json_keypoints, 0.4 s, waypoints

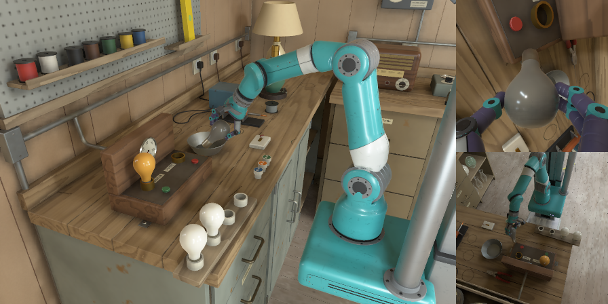R 505 -86 1039, 54 -5 -84, 80 -26 53, 51, tips 0 -35 122, 10 31 123, -10 31 123. Camera 89 834 1500, 35 -81 -47, -92 -39 0
{"arm": {"points": [439.7, -79.6, 1139.7, 475.9, -76.3, 1019.9, 533.4, -94.9, 1058.0], "thumb": [0.0, -34.6, 122.2], "index": [9.7, 31.5, 123.0], "middle": [-9.7, 31.0, 122.9]}}

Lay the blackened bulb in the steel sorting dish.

{"arm": {"points": [501.6, -142.4, 1130.9, 558.7, -135.0, 1021.9, 575.8, -185.2, 1042.1], "thumb": [0.0, -27.6, 121.3], "index": [9.7, 25.5, 122.3], "middle": [-9.7, 25.0, 122.1]}}
